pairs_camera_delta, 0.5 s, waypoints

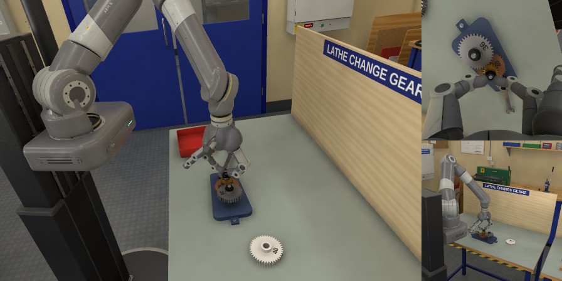R 46 100 872, 9 85 51, -86 -20 48, 10, tips 0 -20 158, 30 124 157, 0 13 161, -30 125 157. Base. Camera 619, -9 -86 -51

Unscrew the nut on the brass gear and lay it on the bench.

position x=+0 y=+2 z=-1 rotation rx=-3.9 ry=-38.2 rz=-22.8 grip=-10 thumb thumb_x=+0 thumb_y=+5 thumb_z=-2 index index_x=+0 index_y=-12 index_z=+9 middle middle_x=+0 middle_y=-6 middle_z=-4 ring ring_x=+0 ring_y=-11 ring_z=+9 | base forward=+0 left=+0 turn_left=+0.0
